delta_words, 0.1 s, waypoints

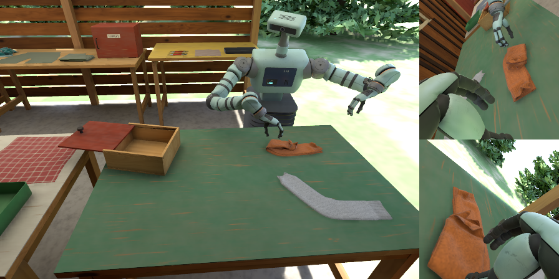R 314 602 961, 19 98 -11, 86 -22 -46, 44, tips 13 11 104, 18 68 105, 3 68 105. L 678 487 980, -8 100 -4, 90 9 43, 46, tips 13 -10 104, 18 -68 105, 3 -69 105. Base. Camera 670, 0 55 84, 100 0 0

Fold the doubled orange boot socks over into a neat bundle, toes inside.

R down 15 near 5 tipaway 0 open 1t500500500i500500500 L left 1 tipaway 0 open 1t500500500i500500500m500500500 B500500500
